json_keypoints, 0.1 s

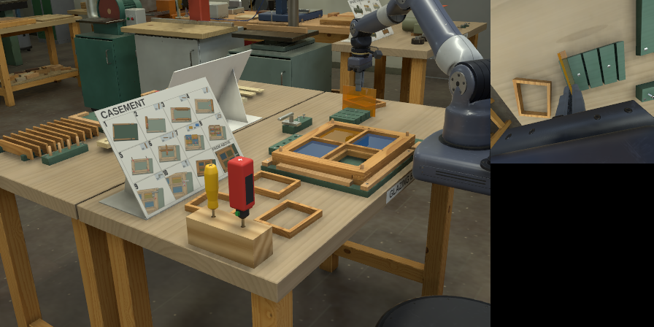R 567 -332 112, 0 0 -100, 0 100 0, 3. Base. Camera -342 1530 642, 58 -73 -38, -79 -61 -4
{"arm": {"points": [567.4, -332.3, 231.9, 567.4, -343.8, 111.9, 567.4, -320.4, 112.0]}, "base": [0.0, 0.0, 0.000]}

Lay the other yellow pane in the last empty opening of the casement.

{"arm": {"points": [567.5, -333.2, 243.9, 567.7, -343.2, 123.9, 567.6, -322.8, 123.9]}, "base": [0.0, -0.1, 0.000]}
